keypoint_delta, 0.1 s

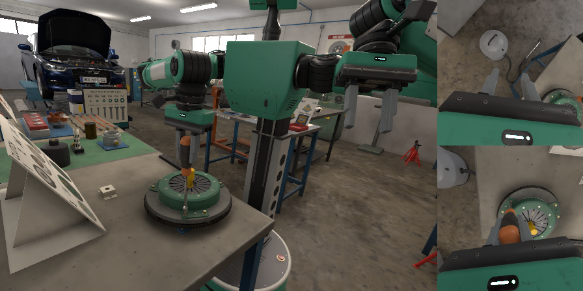R -61 208 502, -1 100 0, -87 -1 50, 29. L 262 62 362, -12 88 -46, -97 0 26, 45. Base. Camera 445, 3 33 94, 100 -9 0

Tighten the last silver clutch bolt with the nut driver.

R498500502467500507530500492 L500500500 B500500500
